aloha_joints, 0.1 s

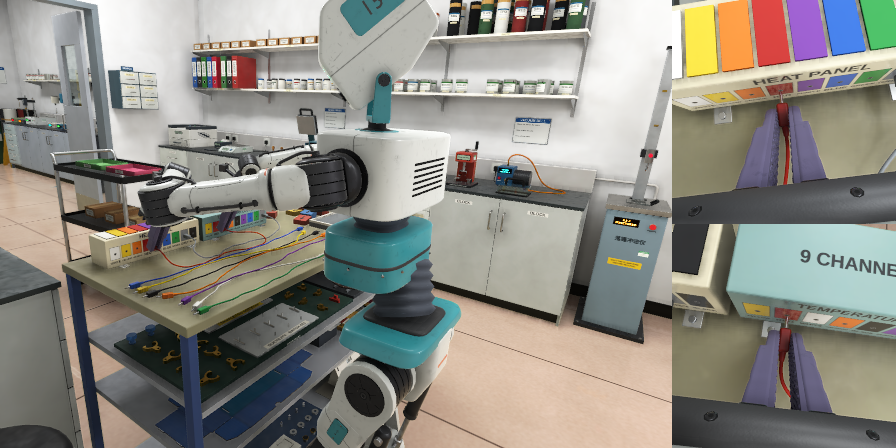R joints 90 12 -102 65 68 -62 61, 685 -67 49, 51 0 -86, 0 -100 0, 12. L joints 77 31 -80 75 -123 69 -133, 684 193 49, 51 0 -86, 0 -100 0, 12. Torso joints 366. Base. Camera -395 849 471, 53 -80 -28, -82 -56 4
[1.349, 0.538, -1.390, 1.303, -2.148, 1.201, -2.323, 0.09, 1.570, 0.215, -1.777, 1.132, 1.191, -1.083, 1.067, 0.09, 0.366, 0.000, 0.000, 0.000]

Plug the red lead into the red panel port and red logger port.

[1.354, 0.509, -1.389, 1.243, -2.139, 1.187, -2.353, 0.00, 1.561, 0.194, -1.768, 1.073, 1.203, -1.074, 1.027, 0.00, 0.366, 0.000, 0.000, 0.000]
